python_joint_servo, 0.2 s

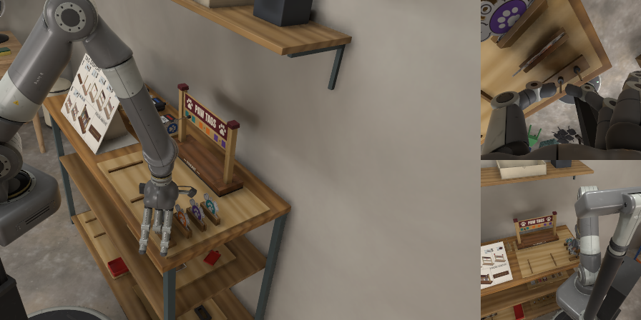R joints 35 29 -12 131 9 25 89, 335 -286 58, 0 0 -100, -91 -42 0, 14, tips 0 -20 158, 30 122 160, 0 18 160, -30 122 159. Torso joints 828. Base. Camera -377 -842 937, 75 33 -57, 47 -88 10
arm.servo_j([0.619, 0.500, -0.203, 2.280, 0.155, 0.443, 1.545])
arm.gripper.move(0.014)
arm.move_thumb(0.000, -0.020, 0.158)
arm.move_index(0.030, 0.122, 0.160)
arm.move_middle(0.000, 0.018, 0.160)
arm.move_ring(-0.030, 0.122, 0.159)
torso.move(0.828)
base.move(0.000, 0.000, 0.000)

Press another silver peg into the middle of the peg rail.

arm.servo_j([0.635, 0.532, -0.185, 2.279, 0.183, 0.402, 1.538])
arm.gripper.move(0.015)
arm.move_thumb(0.000, -0.020, 0.157)
arm.move_index(0.030, 0.125, 0.156)
arm.move_middle(0.000, 0.017, 0.159)
arm.move_ring(-0.030, 0.126, 0.156)
